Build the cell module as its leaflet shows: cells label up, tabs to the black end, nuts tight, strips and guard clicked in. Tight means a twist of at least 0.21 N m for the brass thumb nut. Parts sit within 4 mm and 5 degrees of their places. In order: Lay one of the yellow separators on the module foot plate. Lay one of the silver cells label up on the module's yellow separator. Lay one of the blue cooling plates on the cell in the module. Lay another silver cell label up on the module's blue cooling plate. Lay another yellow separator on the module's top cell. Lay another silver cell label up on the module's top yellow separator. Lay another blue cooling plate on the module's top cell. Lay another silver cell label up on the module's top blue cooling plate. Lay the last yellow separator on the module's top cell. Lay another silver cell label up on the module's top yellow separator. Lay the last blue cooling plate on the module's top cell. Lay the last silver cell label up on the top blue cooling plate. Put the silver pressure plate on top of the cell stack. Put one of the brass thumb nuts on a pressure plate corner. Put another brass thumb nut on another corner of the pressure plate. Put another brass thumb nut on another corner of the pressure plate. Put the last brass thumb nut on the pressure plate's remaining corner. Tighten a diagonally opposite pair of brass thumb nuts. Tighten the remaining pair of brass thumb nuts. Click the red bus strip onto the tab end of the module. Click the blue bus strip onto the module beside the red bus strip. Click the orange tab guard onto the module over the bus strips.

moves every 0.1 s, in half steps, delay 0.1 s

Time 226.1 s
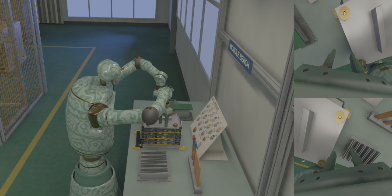C525 R530737653501600500577500436044e508682584 L529737719500600500456500410045e487676778

R473498508500396500500 L525500492502400500500
R473500512498396500500 L525500488502398500500
R473500514498394502500 L525500486500398498500
R473498516500394502500 L525498484500398498500
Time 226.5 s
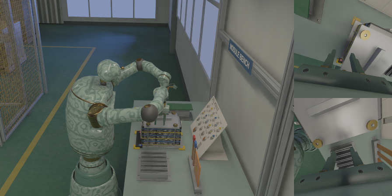C525 R524737655501600500599499512044e507678585 L535737716500600500532500405045e491678774

R473500516500394502500 L525500484500396500500
R473500516500394500500 L525500482500396500500
R473500516500396500500 L525500484500398500500
R473500516500394502500 L525498484500398498500
